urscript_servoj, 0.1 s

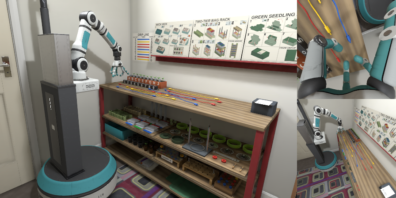R joints -14 15 113 -2 52 -86, 520 122 891, 0 -4 -100, -21 98 -4, 41, tips 0 -29 133, 113 -37 129, 17 23 133, -17 23 133, -113 -37 129. Torso joints 562. Base. Camera -622 -1312 1173, 71 65 -27, 68 -74 2
servoj([-0.2529, 0.2603, 1.9696, -0.0307, 0.9160, -1.5084])
rq_move(189)
set_thumb([0.000, -0.029, 0.133])
set_index([0.113, -0.037, 0.129])
set_middle([0.017, 0.023, 0.133])
set_ring([-0.017, 0.023, 0.133])
set_little([-0.113, -0.037, 0.129])
set_torso([0.562])
set_base([0.000, 0.000, 0.0000])

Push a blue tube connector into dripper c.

servoj([-0.2331, 0.2851, 1.9993, -0.0338, 0.8618, -1.5335])
rq_move(180)
set_thumb([0.000, -0.032, 0.133])
set_middle([0.019, 0.025, 0.133])
set_ring([-0.019, 0.025, 0.133])
set_base([0.000, 0.000, 0.0002])
